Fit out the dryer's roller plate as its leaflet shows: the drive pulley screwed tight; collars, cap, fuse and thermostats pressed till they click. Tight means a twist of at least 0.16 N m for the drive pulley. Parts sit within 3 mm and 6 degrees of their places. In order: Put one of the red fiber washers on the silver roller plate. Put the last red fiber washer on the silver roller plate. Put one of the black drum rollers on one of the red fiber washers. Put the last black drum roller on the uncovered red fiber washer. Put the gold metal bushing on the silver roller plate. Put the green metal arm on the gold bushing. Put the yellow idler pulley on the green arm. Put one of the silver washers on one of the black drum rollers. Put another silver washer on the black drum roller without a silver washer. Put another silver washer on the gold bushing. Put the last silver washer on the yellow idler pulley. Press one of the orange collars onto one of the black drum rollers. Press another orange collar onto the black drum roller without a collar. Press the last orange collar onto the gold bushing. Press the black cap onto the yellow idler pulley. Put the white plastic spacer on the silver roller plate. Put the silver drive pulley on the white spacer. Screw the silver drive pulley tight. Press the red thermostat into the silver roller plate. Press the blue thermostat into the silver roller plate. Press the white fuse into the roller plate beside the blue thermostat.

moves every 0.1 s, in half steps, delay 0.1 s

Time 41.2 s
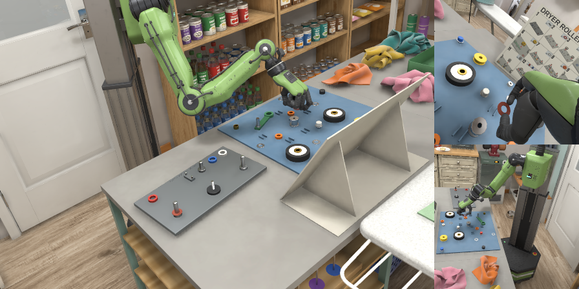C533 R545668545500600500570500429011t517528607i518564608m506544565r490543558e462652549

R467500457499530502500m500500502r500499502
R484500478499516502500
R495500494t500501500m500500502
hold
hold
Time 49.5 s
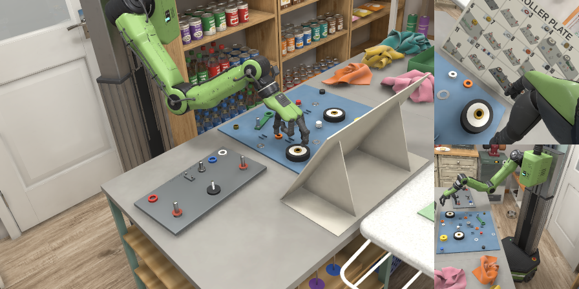C533 R536665504500600500571500429085t515496624i523595627m506597625r490540566e456647545

R520524518500490498500t500508501i500505499m500496500r500500499
R536548532500482498500t500517501i500501500m500492500r500500497
R534568532500482500500t501525501i500495501m500489500
R521576520500488500500t500493499i500501499m500504500r500500501
R507562509500494500500i501504498
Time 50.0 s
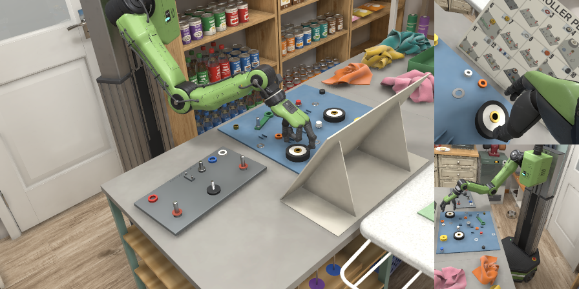C533 R543678509500600500578500438062t516514626i523593628m506589625r490540564e457649551

R500540502i500504498
R498524502t500490499
Rt500497500
R502504498t500499500
Rt500501500
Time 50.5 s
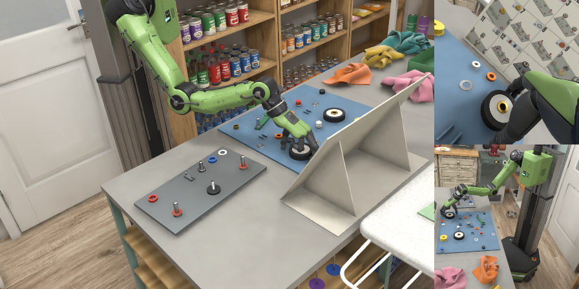C533 R543683510500600501579500439088t515494624i523597626m506597625r490540566e457649552

Rt500502500
hold
R500500498
R500498498
hold
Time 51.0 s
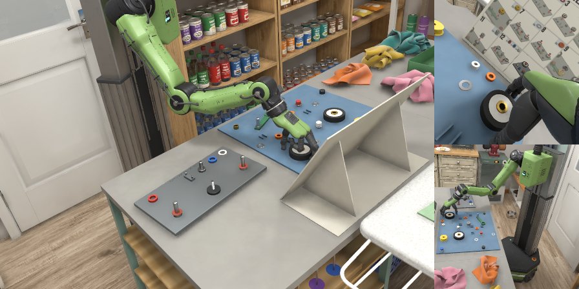C533 R543683510500600500579500438086t515496624i523597626m506597625r490540566e457650552

hold
hold
R500470500
R500440500500502500500
R496418497500504500500
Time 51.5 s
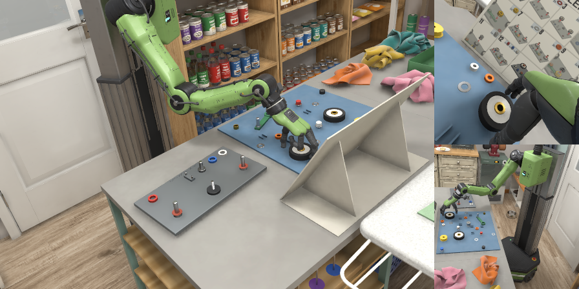C533 R543677510500600500578500438086t515496624i523597626m506597625r490540566e457649551

R487420490500508500500
R470444474500516500500
R461472463500520500500
R470492472500514502500
R489498489500506500500
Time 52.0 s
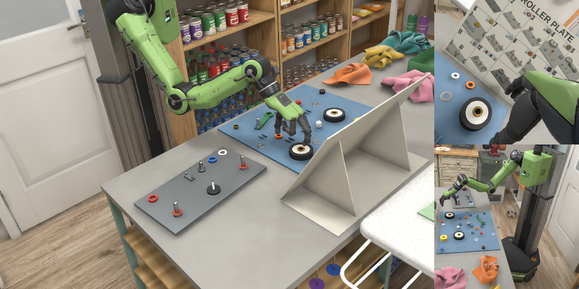C533 R537665504501600500571499430086t515496624i523597626m506597625r490540566e457647546

R498500500
hold
R502502502500498500500
R518514516500490502500
R538528531500482502500
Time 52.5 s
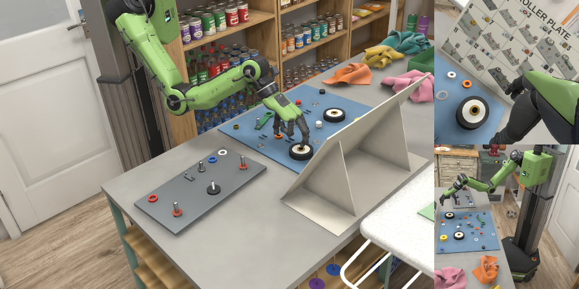C533 R537665504501600500571499429086t515496624i523597626m506597625r490540566e456647545

R547546538500478502500
R543558535500480500500
R525560523500486500500
R509554511
R502540504
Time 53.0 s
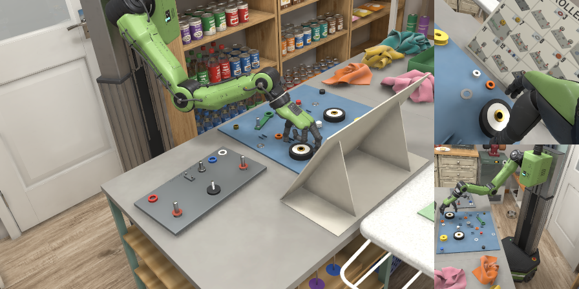C533 R546679511499600500581501442086t515496624i523597626m506597625r490540566e460648552

R500528502
R500514500
hold
hold
hold
Rt500506500i500496500m500495500
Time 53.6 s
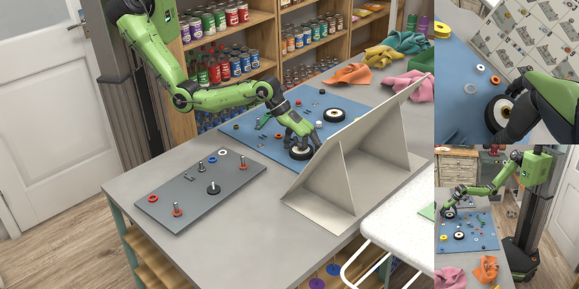C533 R546683511500600500581501442086t515496624i523597626m506597625r490540566e459648553

hold
Rt500505500m500495500
Rt500505500i500497500m500495500
Rt499505500i500497500m500495500
Rt499505500i500497500m500495500
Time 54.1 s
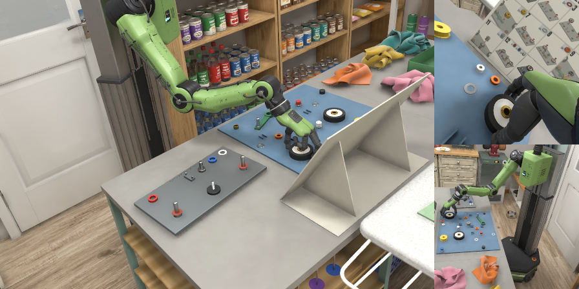C533 R546683511500600500581501442073t515503624i523592626m506590625r490540566e459649553

Rt499500500i500497500m500499500
Ri500497500
Ri500496500
hold
Rt501506500i500499500m500498500
Rt501516500i500496500m500493499r500500497
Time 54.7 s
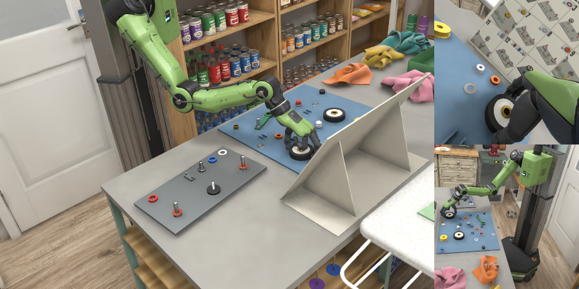C533 R546683511499600500581501442071t514503624i523588626m506589625r490540566e459649553

Rt502524499i500491500m500489499
Rt501524499i499489500m500488499r500500497
Rt501524498i499487500m500487499r500500497
hold
Rm500487498r500500497
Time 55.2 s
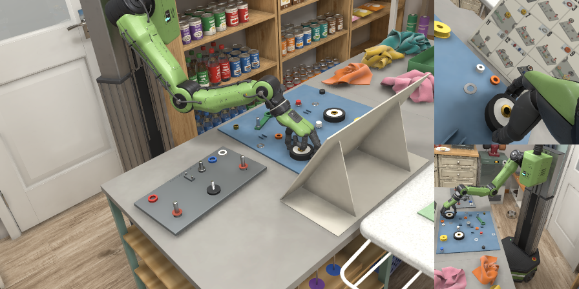C533 R546683511499600500581501442067t515506625i524588626m506588625r490540562e459648553

Rr500500497
hold
R500494502r500501497
R500484502
R500462500
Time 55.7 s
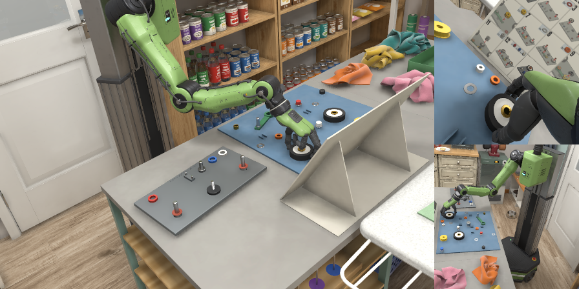C533 R546683511499600500581501442067t515506625i524588626m506588625r490541558e459648552

R500438500500502500500r500501499
R489424489500508500500
R468426474500516500500
R446446456500524500500
R430472444500532500500
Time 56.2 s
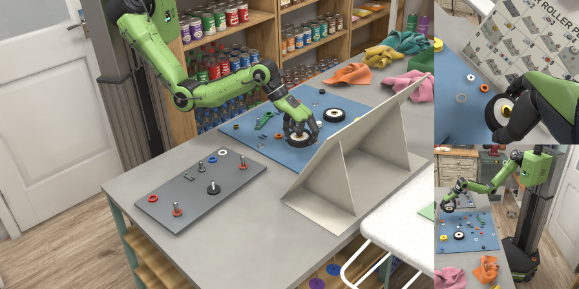C533 R543668509500600500578500437067t515506625i524588626m506588625r490542556e460646549

R424492439500536500500
R424498441500536500500
R428498443500536502500
R430496444500536502500
R433496446500536500500
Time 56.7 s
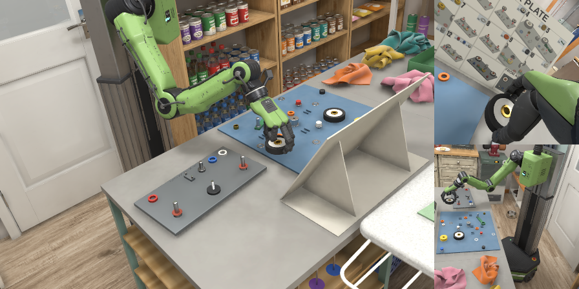C533 R523665493500600500552500415067t515506625i524588626m506588625r490542556e446647537

R435498450500536500500
R437498452500536500500
R440498453500536502500
R442498455500536502500
R444496455498536500500
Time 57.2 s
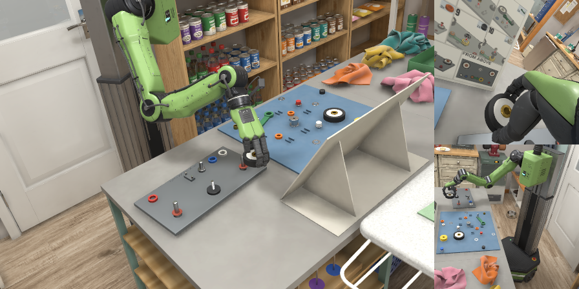C533 R507664481500600501522501402067t515506625i524588626m506588625r490542556e436644529

R444496457498536500500
R447498460500534502500
R460498471500528502500
R480498484
hold
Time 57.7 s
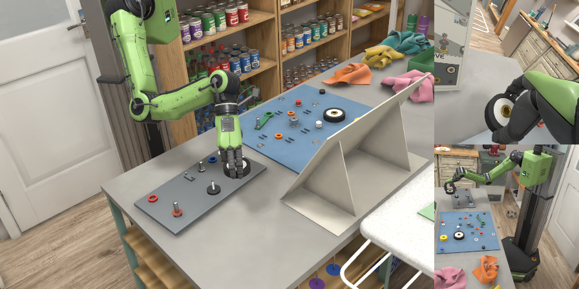C533 R496664472500600501495501400067t515506625i524588626m506588625r490542556e432641524

hold
hold
hold
B500500498
B500500490
Rt500524497r500501499 B500500474
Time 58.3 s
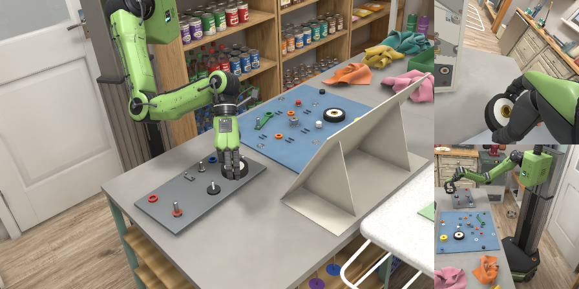C533 R494664471500600500493500400067t515506625i524588626m506588625r490542556e431641524

R498500500 B500500456
R496500499 B500500442
B500500434
R498498500 B500500432
B500500436
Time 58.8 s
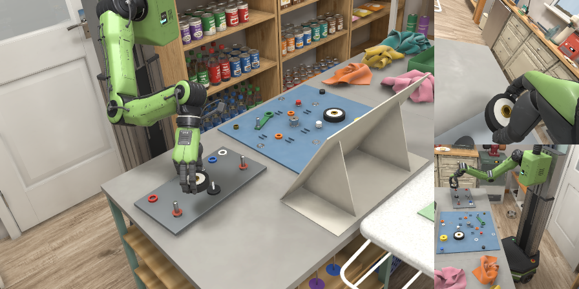C533 R464664459499600500476500403067t514506624i524588626m506588625r490543555e415641523

B500500447
B500500463
R503500501 B500500482
R504498500
R504498500
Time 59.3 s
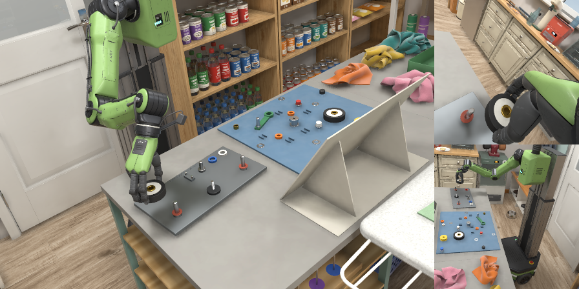C533 R440664455500600500462500407067t514506624i524588626m506588625r490543555e398641525

hold
hold
hold
R515500499500490500500
R531502496499482498500
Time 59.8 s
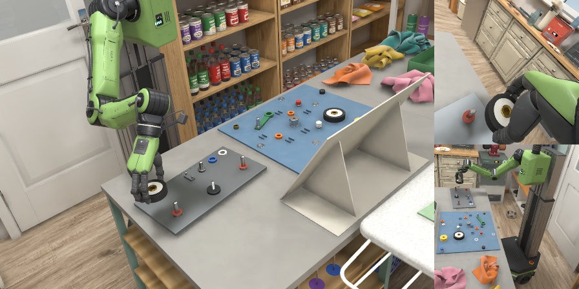C533 R441664454500600500463500407067t514506624i524588626m506588625r490543555e398641525

R539502494499478498500
R539502494500478500500
R538504495500480500500
R535506494499482498500
R529516495499484498500
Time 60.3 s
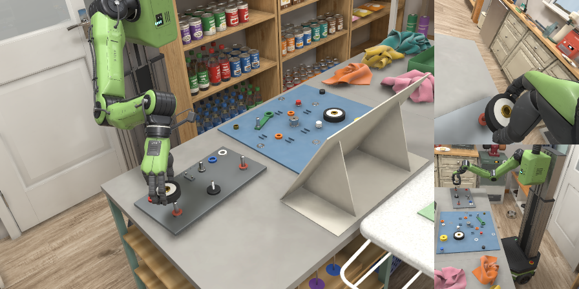C533 R452665453500600500483500402067t514506624i524588626m506588625r490543555e404642525

R519526498500488500500
R507534501500492500500
R503536501t502524498
R501536502500496500500
R501536502500494500500
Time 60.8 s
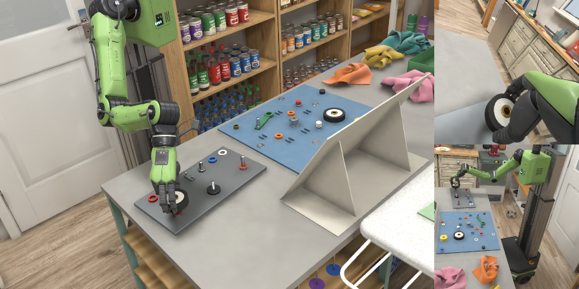C533 R454672452500600500489500401067t514506624i524588626m506588625r490543555e405643527

R500532500
R500524500499498498500
R500514500
hold
hold
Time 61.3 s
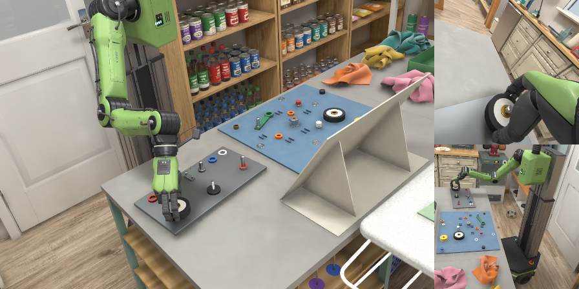C533 R454679452500600500492500400067t515506624i524588626m506588625r490543555e404645529

hold
Rt501512500i499494500m500494500
Rt501500500i500499500m500499500
Rt500499500i500502500m500502500
Rt500498500i500503500m500503500
Rt500497500i500504500m500504500
Rt500492500i500508500m500507500r500499503
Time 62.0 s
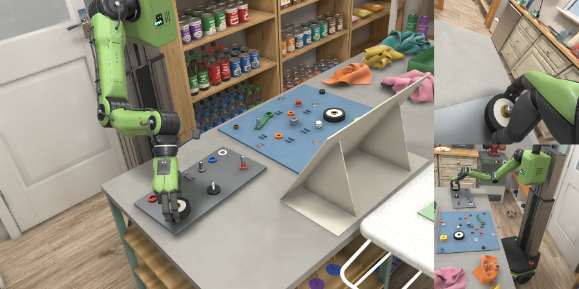C533 R454679452500600500492500400072t515503624i524590626m506590625r490543555e404645529

Ri500506500r500499505
Rr500499505
Rt500499500m500502500r500499505
Rr500499505
R500488500r500499504
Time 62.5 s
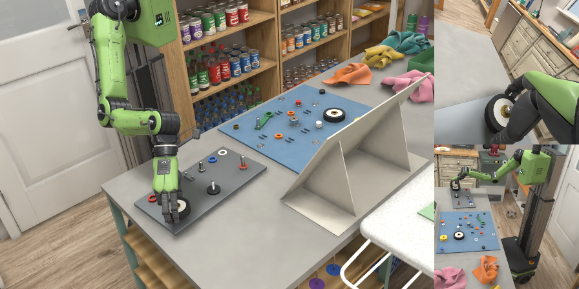C533 R454679452500600500492500400086t515496624i524597626m506597625r490542562e404645529

R500466500500504500500r500499503
R509444505500502500500
R527432514500494500500
R547442524500482500500
R564468531501472502500
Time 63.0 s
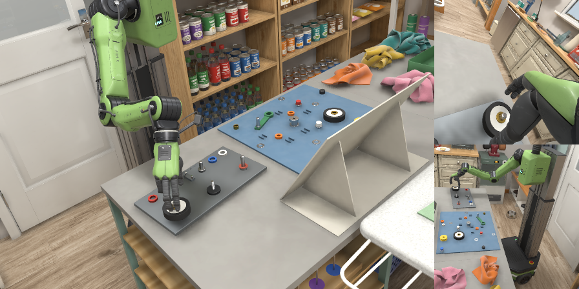C533 R458667454500600499494499400087t515496624i524597626m506597625r490540566e406643527

R575492535501466502500
R577500536500466500500
R580500537500466500500
R583500540500464500500
R586500541500464500500
